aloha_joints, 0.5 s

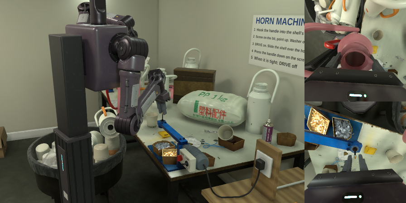R joints -11 3 -23 127 -28 -104 48, 370 -74 207, 25 1 -97, -3 100 0, 20. L joints 137 49 -121 134 -75 28 62, 342 188 380, -5 1 -100, 95 -31 -5, 83. Torso joints 791. Base. Camera -591 -1148 712, 61 74 -30, 77 -64 0
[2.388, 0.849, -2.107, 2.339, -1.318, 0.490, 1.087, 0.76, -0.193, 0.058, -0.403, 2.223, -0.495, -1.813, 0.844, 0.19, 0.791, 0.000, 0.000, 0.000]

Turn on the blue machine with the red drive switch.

[2.311, 0.822, -2.135, 2.269, -1.336, 0.535, 1.205, 0.67, -0.289, 0.133, -0.427, 2.301, -0.483, -1.777, 0.919, 0.19, 0.791, 0.000, 0.000, 0.000]
